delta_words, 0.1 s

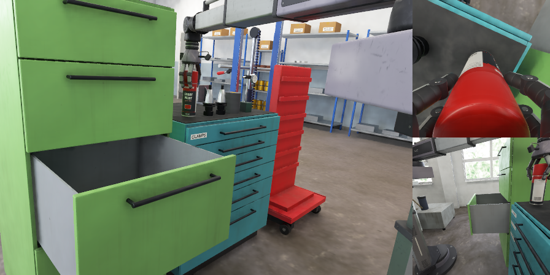R -67 81 1296, 0 100 0, -35 0 -94, 51, tips 19 -33 146, 18 34 146, -18 33 146, -18 -33 146. Camera 1047, 2 24 97, 100 -7 0

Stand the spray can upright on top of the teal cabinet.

R down 1 close 15t500511497i500483496m500484496r500517496
